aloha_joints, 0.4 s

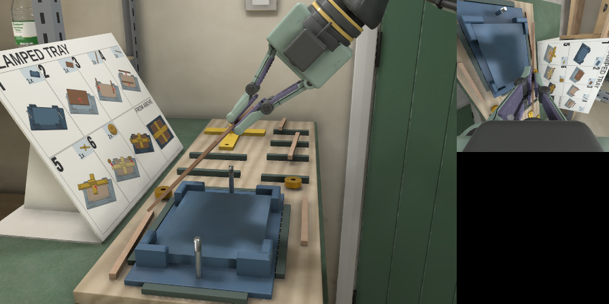R joints -67 104 61 123 87 71 53, 718 -62 187, 60 -30 -74, 65 -35 67, 3. Torso joints 585. Base. Camera 839 457 326, -18 -93 -33, -98 20 -2
[-1.168, 1.814, 1.065, 2.147, 1.520, 1.240, 0.931, 0.03, 0.585, 0.000, 0.000, 0.000]

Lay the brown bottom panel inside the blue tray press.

[-1.222, 1.791, 1.103, 2.226, 1.633, 1.196, 0.794, 0.00, 0.586, 0.000, 0.000, 0.000]
